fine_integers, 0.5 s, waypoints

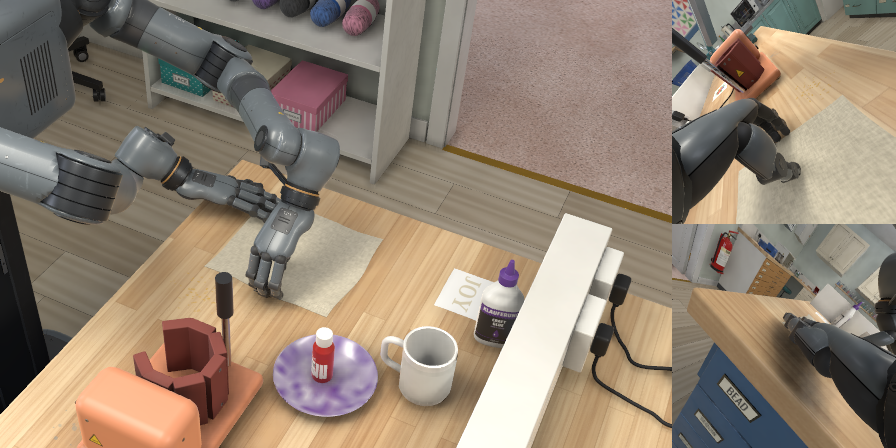R 388 204 823, 26 9 -96, 91 30 27, 29, tips 58 103 74, 33 143 96, 6 154 100, -22 144 97. L 547 67 876, 1 0 -100, 4 100 0, 45, tips 17 -15 124, 26 -77 125, 6 -77 125, -15 -77 121. Camera 1081 -908 1982, -30 69 -66, 90 44 5
38842,20388,82325,17379,24027,3312,2899,5822,10304,7374,3338,14318,9610,560,15389,10040,-2188,14434,9692,54695,6749,87637,618,31340,-74,4540,1719,-1497,12361,2624,-7664,12484,560,-7710,12468,-1529,-7715,12112

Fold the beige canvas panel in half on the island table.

38885,20405,82162,17409,24099,3204,2709,5883,10272,7347,3350,14311,9616,560,14935,10494,-2175,14384,9755,54782,7461,87327,643,31373,-164,2957,1714,-2175,12353,2482,-6619,12490,560,-6692,12484,-1486,-6743,12112
